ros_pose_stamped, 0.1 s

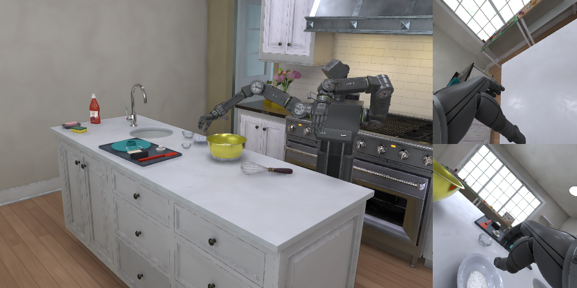R 229 -792 96, 50 -20 -84, 78 -31 54, 23, tips 13 21 104, 20 57 105, 5 57 105, -9 34 55, -18 33 50. L 571 -34 275, 0 0 -100, -100 0 0, 81, tips 13 10 103, 18 -89 104, 3 -90 105, -11 -90 102, -24 -88 86. Base. Camera 2339 239 711, -87 -39 -29, -41 91 2
right_pose: {position: {x: 0.2294, y: -0.7924, z: 0.0958}, orientation: {x: 0.795, y: 0.536, z: 0.158, w: 0.235}}
right_gripper: {position: 0.0234}
right_thumb: {thumb_x: 0.0125, thumb_y: 0.0213, thumb_z: 0.1044}
right_index: {index_x: 0.0196, index_y: 0.0573, index_z: 0.1048}
right_middle: {middle_x: 0.0053, middle_y: 0.0572, middle_z: 0.1048}
right_ring: {ring_x: -0.0086, ring_y: 0.0343, ring_z: 0.0551}
right_little: {little_x: -0.0184, little_y: 0.0329, little_z: 0.0496}
left_pose: {position: {x: 0.5711, y: -0.0340, z: 0.2750}, orientation: {x: 0.707, y: -0.707, z: -0.001, w: 0.001}}
left_gripper: {position: 0.0806}
left_thumb: {thumb_x: 0.0127, thumb_y: 0.0103, thumb_z: 0.1033}
left_index: {index_x: 0.0177, index_y: -0.0890, index_z: 0.1043}
left_middle: {middle_x: 0.0033, middle_y: -0.0895, middle_z: 0.1052}
left_ring: {ring_x: -0.0105, ring_y: -0.0901, ring_z: 0.1021}
left_little: {little_x: -0.0236, little_y: -0.0879, little_z: 0.0857}
base: {forward: 0.0000, left: 0.0000, turn_left: 0.000}

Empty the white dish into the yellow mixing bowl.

right_pose: {position: {x: 0.1645, y: -0.7816, z: 0.0939}, orientation: {x: 0.775, y: 0.559, z: 0.169, w: 0.242}}
right_thumb: {thumb_x: 0.0126, thumb_y: 0.0215, thumb_z: 0.1041}
right_index: {index_x: 0.0196, index_y: 0.0574, index_z: 0.1048}
right_middle: {middle_x: 0.0061, middle_y: 0.0570, middle_z: 0.1047}
right_ring: {ring_x: -0.0086, ring_y: 0.0344, ring_z: 0.0546}
right_little: {little_x: -0.0182, little_y: 0.0329, little_z: 0.0497}
left_pose: {position: {x: 0.5712, y: -0.0343, z: 0.2749}, orientation: {x: 0.707, y: -0.707, z: -0.002, w: 0.000}}
